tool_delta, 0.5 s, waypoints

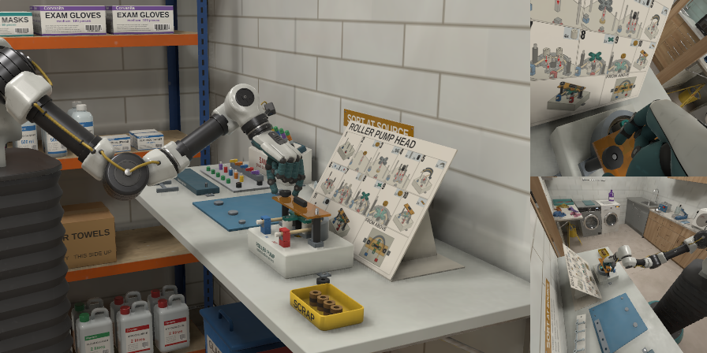R 45 412 1551, 0 100 0, 87 0 -49, 22, tips 14 22 124, 15 73 126, 7 44 66, -10 41 59, -22 41 52. Base. Camera 554, 0 24 97, 100 0 0

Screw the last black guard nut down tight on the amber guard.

R490502482500500500501t501500500i500500500m499500507r500500505l501498507 B500500500
